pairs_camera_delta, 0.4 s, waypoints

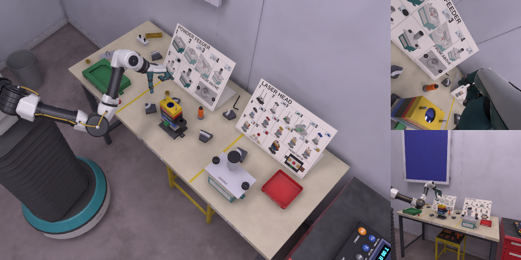R -150 -207 1568, 24 73 64, 76 -55 35, 72, tips 15 -12 123, 15 106 124, 6 44 74, -10 40 66, -21 39 59. Base. Camera 1503, 0 -55 -84

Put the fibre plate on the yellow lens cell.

position x=+1 y=+1 z=+0 rotation rx=-0.1 ry=+0.0 rz=+0.0 grip=-1 thumb thumb_x=+0 thumb_y=+0 thumb_z=+0 index index_x=+1 index_y=+0 index_z=+0 middle middle_x=+0 middle_y=+0 middle_z=+0 little little_x=+0 little_y=+0 little_z=+0 | base forward=+25 left=+102 turn_left=-0.1
